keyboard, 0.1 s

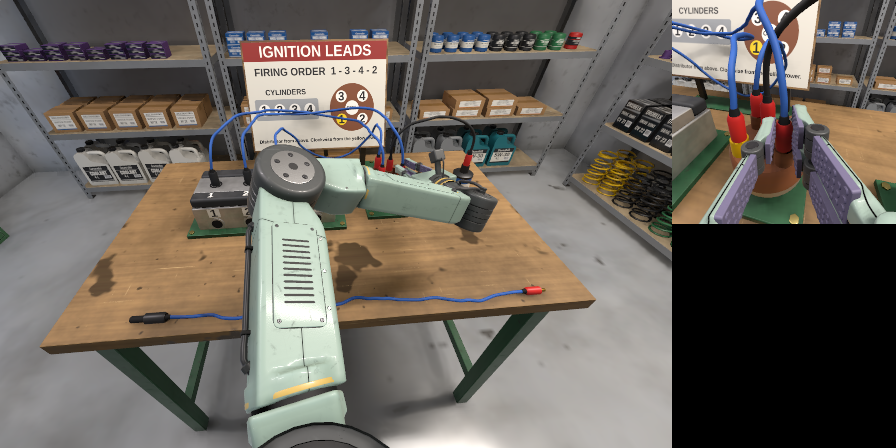R 180 388 653, -32 19 93, 94 -1 33, 15. Base. Head -6 42. Camera 540, 0 66 75, 100 0 0

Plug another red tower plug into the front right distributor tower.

> r1 x15
